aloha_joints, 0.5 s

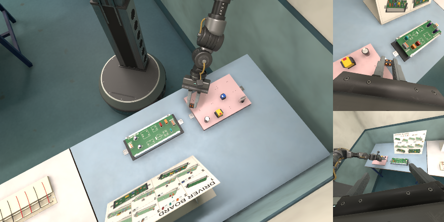R joints 154 18 -122 144 -5 -16 -26, 334 48 613, 28 78 -56, 92 -39 -9, 110. L joints -24 70 -21 96 -3 -13 -110, 399 570 96, 66 -2 -75, -3 -100 -1, 21. Torso joints 921. Camera 787 626 1037, -33 -16 -93, -26 96 -7
[-0.417, 1.222, -0.360, 1.669, -0.053, -0.224, -1.914, 0.19, 2.695, 0.306, -2.127, 2.510, -0.092, -0.287, -0.459, 1.00, 0.921]

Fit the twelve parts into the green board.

[-0.008, 1.146, -0.512, 1.474, -0.396, 0.021, -2.191, 0.00, 2.694, 0.306, -2.127, 2.510, -0.092, -0.287, -0.460, 1.00, 0.921]
